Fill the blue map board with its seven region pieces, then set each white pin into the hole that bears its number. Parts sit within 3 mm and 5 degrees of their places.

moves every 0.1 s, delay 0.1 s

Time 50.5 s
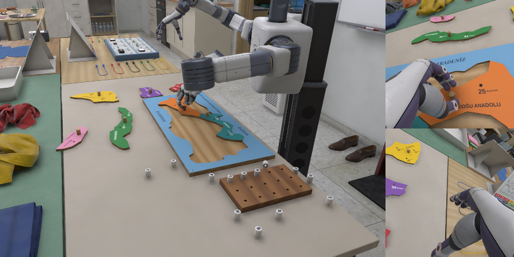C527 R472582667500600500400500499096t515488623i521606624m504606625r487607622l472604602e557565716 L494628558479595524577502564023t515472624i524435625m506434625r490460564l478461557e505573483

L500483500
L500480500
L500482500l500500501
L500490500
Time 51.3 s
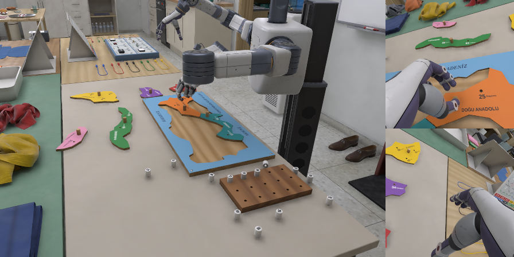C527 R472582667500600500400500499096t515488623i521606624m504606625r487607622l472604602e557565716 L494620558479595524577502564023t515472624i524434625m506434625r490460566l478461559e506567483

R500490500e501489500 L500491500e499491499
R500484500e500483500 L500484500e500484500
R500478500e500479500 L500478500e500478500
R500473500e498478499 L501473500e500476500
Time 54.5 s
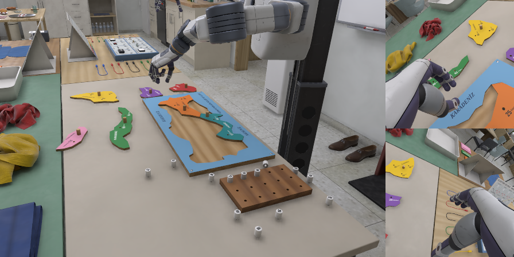C527 R472547667500600500400500499096t515488623i521606624m504606625r487607622l472604602e557530716 L471600547500598519600501497021t515471624i524435625m506435625r490460566l479461559e522533460

L467520484496529501500e498493503
L467520485496529502500e494493506
L468519486496528502500e489492511
L471516487496525503500e487494514
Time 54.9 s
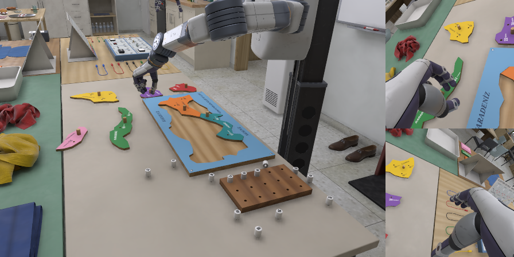C527 R472547667500600500400500499096t515488623i521606624m504606625r487607622l472604602e557530716 L457609540506599510589500455022t515471624i524435625m506435625r490460566l479461559e522531461

L473514488497522504500e490508510
Re499501500 L475514488497521503500e494530505
L474515487497523503500e495544506
L474518486497525504500e493545512
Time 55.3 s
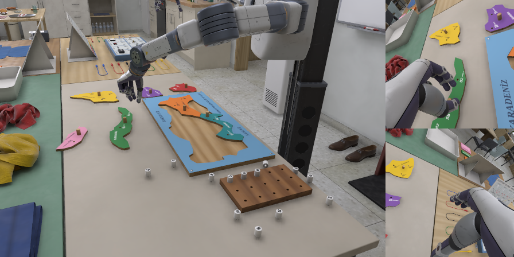C527 R472547667500600500400500499096t515488623i521606624m504606625r487607622l472604602e557530716 L445615535504600504570500428022t515471624i524435625m506435625r490460566l479461559e518535465

L477520489497522504500e492535516
L482519492498517503500e490525518
L490513496499510502500
hold
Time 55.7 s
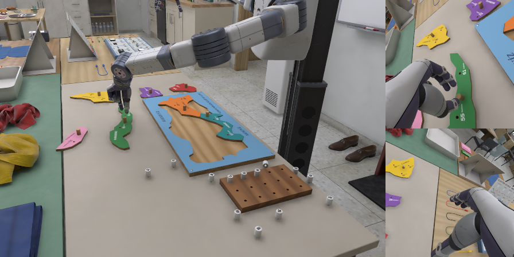C527 R472547667500600500400500499096t515488623i521606624m504606625r487607622l472604602e557530716 L436623530501600500546500411022t515471624i524435625m506435625r490460566l479461559e514550472

hold
hold
hold
hold
L499512500
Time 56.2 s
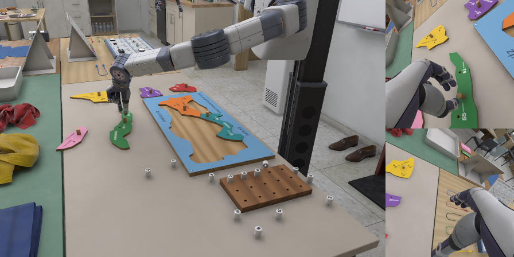C527 R472547667500600500400500499096t515488623i521606624m504606625r487607622l472604602e557530716 L436624530500600500545500411022t515471624i524435625m506435625r490460566l479461559e514552473

L499524500t500495500i500504500m500505500
L500528500
L500521500t500495500i500504500m500505500
L500512500499500500500t500495500i500505500m500505500
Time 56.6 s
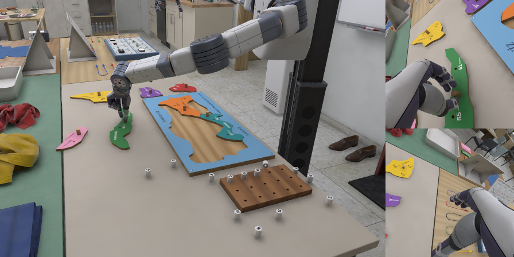C527 R472547667500600500400500499096t515488623i521606624m504606625r487607622l472604602e557530716 L435631530500600500545500411016t515468624i524437625m506438625r490460566l479461559e513556475

Lt500496500m500505500
L500501500t500496500i500505500
Lt500495498i499502499m500502498
Lt501490496i499503498m499504497r500500497l500500498
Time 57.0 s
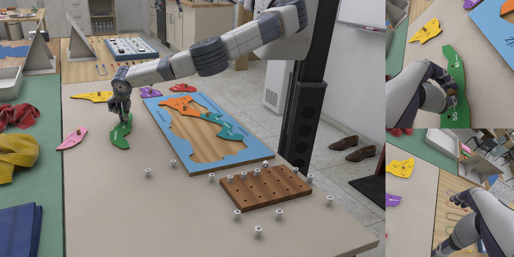C527 R472547667500600500400500499096t515488623i521606624m504606625r487607622l472604602e556530716 L435634530500600499545499411008t515465625i524442626m507443626r490460566l479461559e513558476

Lt501486495i499504498m499506497
L500499500t501486495i499505498r500500497l501500497
L500488500i499506498r500500497
L500475500t501487496i498507498m500505498r500500497l501499498e501482492
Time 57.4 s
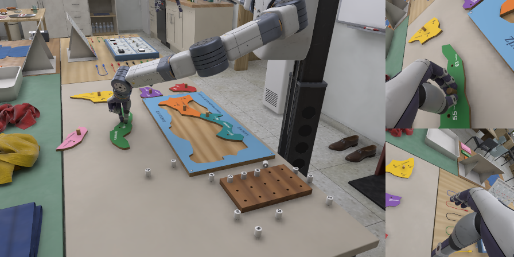C527 R472547667500600500400500499096t515488623i521606624m504606625r487607622l472604602e557530716 L435634530500600499545499411005t516463624i524441625m506444625r490460563l479461557e513558476

L500464500i498508498r500500497l500500498
L500460500r500500497l500500498
L500464500t501486495i498509497m500506497l500500498
L500471500r500499497l500499498
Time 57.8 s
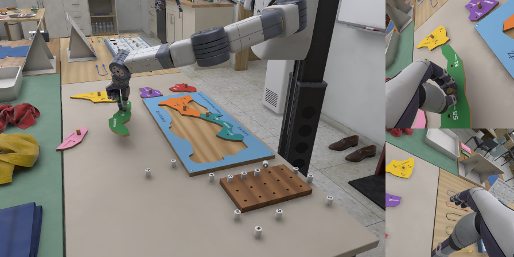C527 R472547667500600500400500499096t515488623i521606624m504606625r487607622l472604602e557530716 L435619530500600499545500411005t515462624i524442625m506444625r490460560l479460554e514550472

L500485500
L500495500t500487495m500505498l500499498
hold
Li499508497r499499499
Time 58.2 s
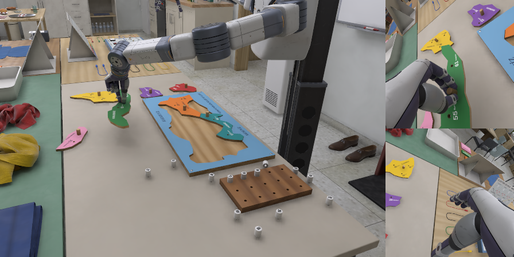C527 R472547667500600500400500499096t515488623i521606624m504606625r487607622l472604602e557530716 L435613530500600499545499411005t515463624i524442625m506444625r490459557l478459552e514547471

L502500501
L512500502500498500500
L525500503500497500500r500498499l500499499e514491482
L538499505500496500500e518486477
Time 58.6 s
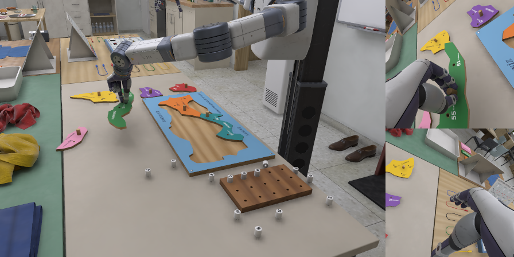C527 R472547667500600500400500499096t515488623i521606624m504606625r487607622l472604602e557530716 L439614531500600499547499411004t515463624i524442625m506444625r490458557l478459551e515546469

L546499507500495501500e522485475
L550499508500495501500
L550499508500495500500
L549500508500495500500
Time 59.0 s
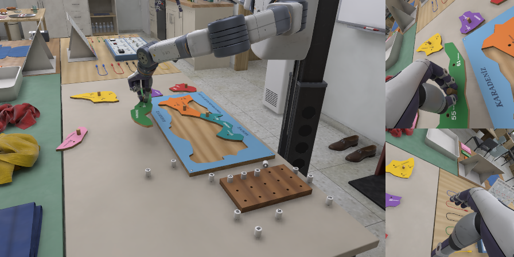C527 R472547667500600500400500499096t515488623i521606624m504606625r487607622l472604602e557530716 L459613533498600499553500415004t515463624i524443625m506444625r490457556l478458551e524540459

L549500508500495500500
L549502508500495500500
L546505507500496500500e518503489
L533515505500497500500e511508494
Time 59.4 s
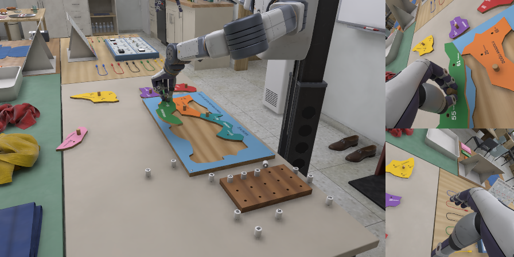C527 R472547667500600500400500499096t515488623i521606624m504606625r487607622l472604602e557530716 L480614536498600499559501419004t515463624i524442625m506444625r490457556l478458551e534539451

L518526503e504513498
L507530501500499499500e498513502
L501525500
L500513500
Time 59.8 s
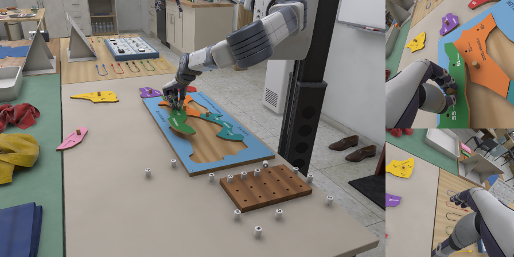C527 R472547667500600500400500499096t515488623i521606624m504606625r487607622l472604602e557530716 L487624537498600499561500421004t515463624i524443625m506444625r490457556l478458551e536544450

L500504500
L500500500
Lt502487496
hold
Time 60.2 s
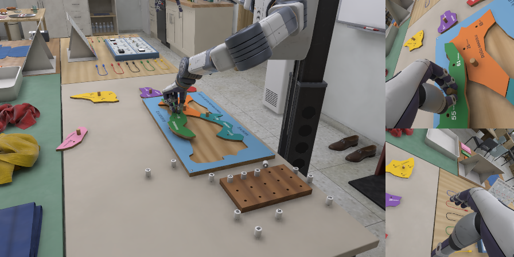C527 R472547667500600500400500499096t515488623i521606624m504606625r487607622l472604602e557530716 L487626537498600499561500421004t515463624i524443625m506444625r490457556l478458551e536545450

L500502500499498500500
L500504501498495501500
L500505501498494501500
L500504500499494501500t502488496
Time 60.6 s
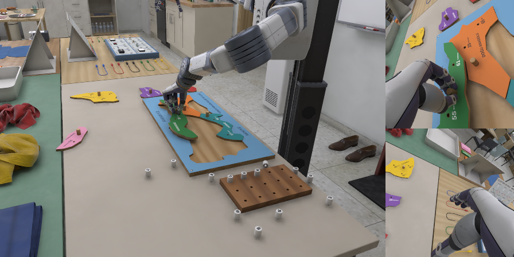C527 R472547667500600500400500499096t515488623i521606624m504606625r487607622l472604602e557530716 L487628537498600497564499423004t515463624i524442625m506444625r490457556l478458551e536547451

L500502500t502489496m500504498
hold
Lt501489496
hold
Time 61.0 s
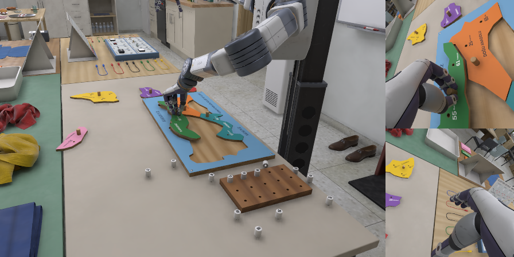C527 R472547667500600500400500499096t515488623i521606624m504606625r487607622l472604602e557530716 L487629537497600497567500426005t515463624i524443625m506444625r490457556l478458551e536549451

L500500500499500500500
L500502500499501499500t501487495
L500504501498501498500
L499506501
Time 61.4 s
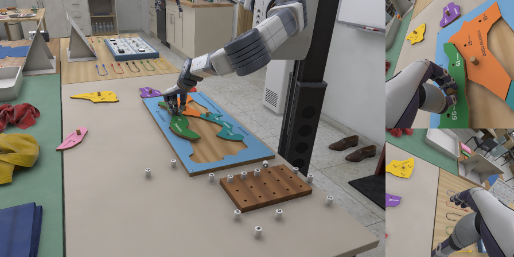C527 R472547667500600500400500499096t515488623i521606624m504606625r487607622l472604602e557530716 L487629537498600496567498426005t515463624i524443625m506444625r490457556l478458551e536549451

L499507500t502486496i498508497m500505498
L499505500
L499503500t502486495i497509497
L499501500
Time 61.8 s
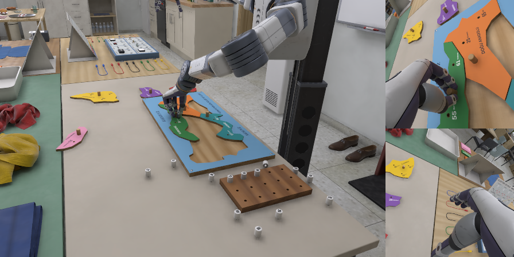C527 R472547667500600500400500499096t515488623i521606624m504606625r487607622l472604602e557530716 L486632537499600495567497426004t515463624i524443625m506444625r490457556l478458551e534550452

Lt502488496i498507498
L499500499t502489496m500504498
hold
Lt501492497i499505498m500503499
L499500499500500500500t500497499i499502499m500501499
L499499500t500501500i500499500m500499500
Lt500503500i500497500m500497500
L500498500t500505500i500495500m500495500
